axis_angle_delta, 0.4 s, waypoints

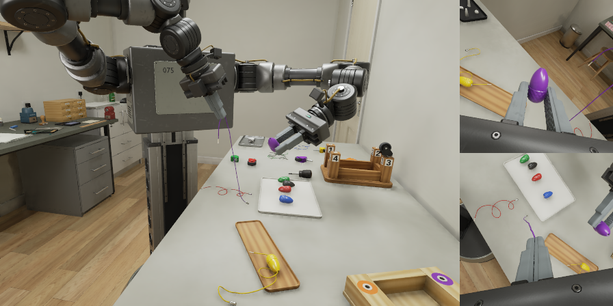R 374 13 301, -3 51 -86, 80 53 28, 0. L 498 114 232, -12 -84 -53, -98 1 22, 23. Base. Camera 1057 -294 406, -86 43 -28, 44 90 3

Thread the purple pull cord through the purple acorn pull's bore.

right position: 6.6 -0.8 6.5; rotation: 0.50 -0.51 0.70 31.0
left position: 3.9 -6.3 4.2; rotation: -0.85 -0.47 -0.22 33.3; gripper: 0.0
base: 0.0 0.0 0.0
